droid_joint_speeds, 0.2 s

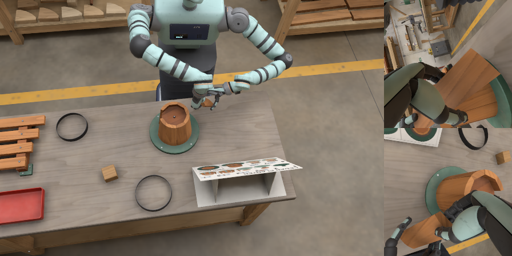R joints 123 27 -100 78 151 -97 142, 461 51 1023, -47 33 -82, 54 -62 -56, 11, tips 13 26 105, 17 50 105, 4 50 105. L joints 38 60 -35 127 104 -46 -78, 431 79 956, 66 -48 -58, 55 83 -7, 55, tips 12 -6 104, 18 -75 105, 3 -72 105. Torso joints 227. Base. Camera 1271 -78 2381, -45 5 -89, 3 100 4

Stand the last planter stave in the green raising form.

[0.00, 0.00, 0.00, 0.00, 0.00, 0.00, 0.00, 1.00, 0.000, 0.000, 0.000, 0.000, 0.000, 0.000, 0.000, 0.000, 0.000, 0.00, 0.00, 0.00, 0.00, 0.00, 0.00, 0.00, 0.25, 0.000, -0.007, 0.001, 0.000, 0.006, 0.001, 0.000, 0.000, 0.000, 0.000, 0.000, 0.000, 0.00]
